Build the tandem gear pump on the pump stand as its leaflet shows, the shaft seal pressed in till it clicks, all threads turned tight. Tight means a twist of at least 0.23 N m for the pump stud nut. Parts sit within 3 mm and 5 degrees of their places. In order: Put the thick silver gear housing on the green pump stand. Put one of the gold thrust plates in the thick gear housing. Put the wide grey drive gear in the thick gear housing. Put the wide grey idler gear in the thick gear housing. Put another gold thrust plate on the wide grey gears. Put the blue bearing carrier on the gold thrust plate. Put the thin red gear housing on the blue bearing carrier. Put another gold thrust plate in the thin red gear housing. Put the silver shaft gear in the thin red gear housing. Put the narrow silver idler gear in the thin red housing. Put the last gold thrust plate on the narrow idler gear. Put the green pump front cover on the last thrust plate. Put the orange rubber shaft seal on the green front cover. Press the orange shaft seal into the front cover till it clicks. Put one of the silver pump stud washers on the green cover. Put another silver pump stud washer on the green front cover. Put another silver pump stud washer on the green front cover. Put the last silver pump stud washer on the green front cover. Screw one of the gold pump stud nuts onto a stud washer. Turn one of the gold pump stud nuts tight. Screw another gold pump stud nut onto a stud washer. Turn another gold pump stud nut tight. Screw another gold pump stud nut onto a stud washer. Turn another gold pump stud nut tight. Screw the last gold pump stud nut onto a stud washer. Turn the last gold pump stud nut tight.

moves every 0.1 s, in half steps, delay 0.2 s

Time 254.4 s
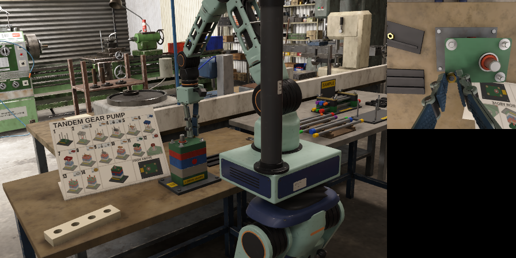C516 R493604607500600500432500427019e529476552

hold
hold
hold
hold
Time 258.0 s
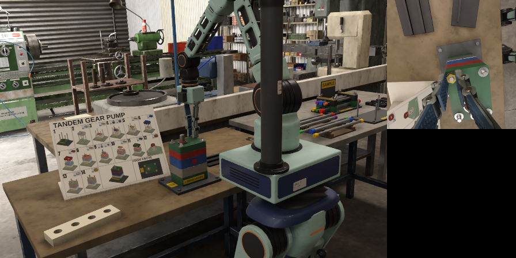C516 R493604607500600500561500421016e536476557

hold
hold
R500500500500500500500
R500500500500508500500
R500500500500518500500
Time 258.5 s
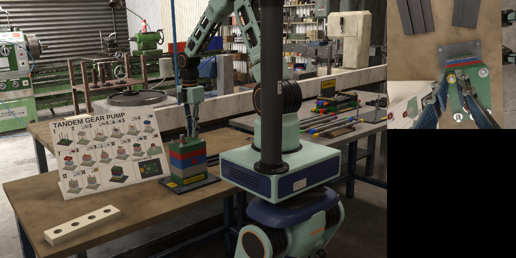C516 R493604607500600500565500424016e537476558

R500500500500518500500
R500500500500514500500
hold
hold
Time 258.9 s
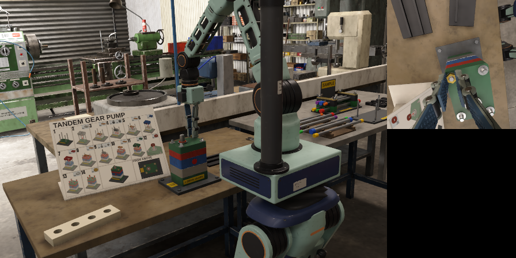C516 R493604607500600500558500419016e536476557

R500500500500504500510
R500500500500504500508
hold
hold
